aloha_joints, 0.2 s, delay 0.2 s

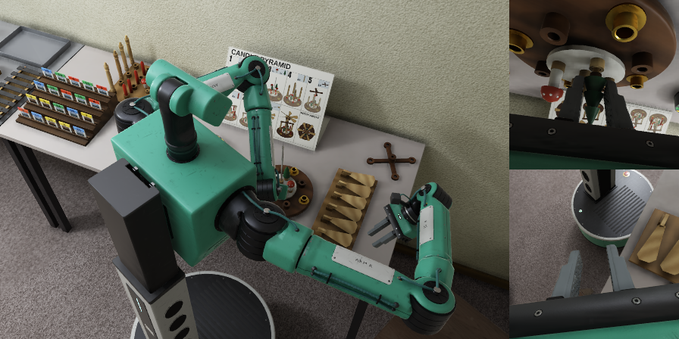R joints 76 72 -90 102 -58 100 -118, 412 -382 189, -59 37 -72, 53 85 0, 30. L joints 87 -5 -126 118 55 -100 -17, 400 11 75, 57 33 -75, -51 86 -1, 24. Torso joints 671. Base. Camera -390 -718 1473, 44 46 -77, 72 -70 -1
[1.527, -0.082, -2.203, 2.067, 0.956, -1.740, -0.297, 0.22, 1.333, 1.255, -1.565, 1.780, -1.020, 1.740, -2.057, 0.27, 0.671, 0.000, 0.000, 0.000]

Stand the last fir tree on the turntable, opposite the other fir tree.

[1.504, -0.087, -2.224, 2.042, 0.934, -1.725, -0.297, 0.00, 1.333, 1.252, -1.565, 1.775, -1.020, 1.741, -2.058, 0.27, 0.671, 0.000, 0.000, -0.001]
